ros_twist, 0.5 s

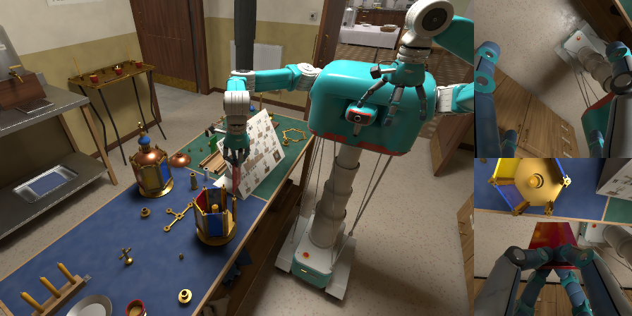R 574 -311 1142, 0 -1 -100, -77 64 -1, 4, tips 0 -8 122, 8 0 123, 0 9 122, -9 0 123. L 417 67 1358, 0 0 -100, 0 -100 0, 126, tips 0 73 123, 73 0 123, 0 -73 123, -73 0 123. Base. Camera 1129 18 1645, -69 -41 -60, -50 86 -1

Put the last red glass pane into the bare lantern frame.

right_twist: {linear: {x: 0.001, y: 0.000, z: 0.000}, angular: {x: 0.00, y: 0.00, z: 0.00}}
right_gripper: {position: 0.000}
right_thumb: {thumb_x: 0.000, thumb_y: 0.000, thumb_z: 0.000}
right_index: {index_x: 0.000, index_y: 0.000, index_z: 0.000}
right_middle: {middle_x: 0.000, middle_y: 0.000, middle_z: 0.000}
right_ring: {ring_x: 0.000, ring_y: 0.000, ring_z: 0.000}
left_twist: {linear: {x: 0.001, y: 0.000, z: 0.000}, angular: {x: 0.00, y: 0.00, z: 0.00}}
left_gripper: {position: 0.126}
left_thumb: {thumb_x: 0.000, thumb_y: 0.000, thumb_z: 0.000}
left_index: {index_x: 0.000, index_y: 0.000, index_z: 0.000}
left_middle: {middle_x: 0.000, middle_y: 0.000, middle_z: 0.000}
left_ring: {ring_x: 0.000, ring_y: 0.000, ring_z: 0.000}
cmd_vel: {linear: {x: 0.104, y: 0.001}, angular: {z: -0.014}}
